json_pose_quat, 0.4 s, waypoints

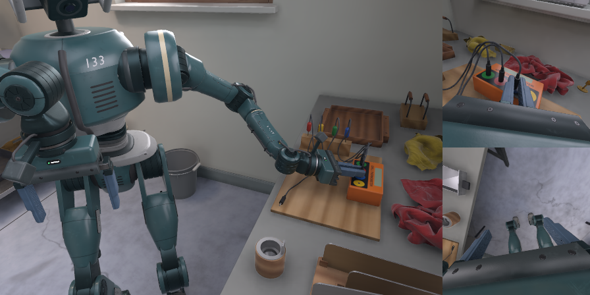R 416 28 260, 0 0 -100, 0 -100 0, 110. L 246 713 78, 27 95 -18, 96 -27 -1, 10. Base. Camera 846 191 598, -84 17 -52, 23 97 -4
{"right": {"position": [0.416, 0.028, 0.260], "rotation": [0.000, 1.000, 0.000, 0.000], "gripper": 0.110}, "left": {"position": [0.246, 0.713, 0.078], "rotation": [0.388, -0.615, -0.461, -0.509], "gripper": 0.010}, "base": [0.000, 0.000, 0.000]}

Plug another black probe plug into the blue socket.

{"left": {"position": [0.246, 0.713, 0.080], "rotation": [0.390, -0.614, -0.459, -0.510], "gripper": 0.025}}
